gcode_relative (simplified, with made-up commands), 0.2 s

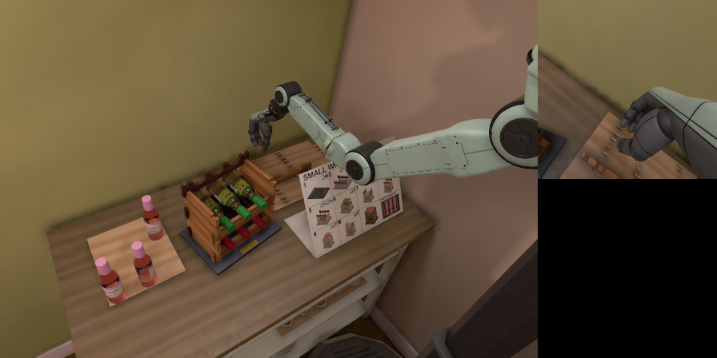R 738 272 185, -16 0 -99, 94 32 -16, 21, tips 19 36 148, 31 76 150, 8 76 150, -14 48 80. Base. Camera -248 585 1012, 67 -24 -70, -29 -96 6

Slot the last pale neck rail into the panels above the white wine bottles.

G91 G1 X13.9 Y-35.2 Z-26.9 A-1.2 B0.7 C-0.8 S20.9
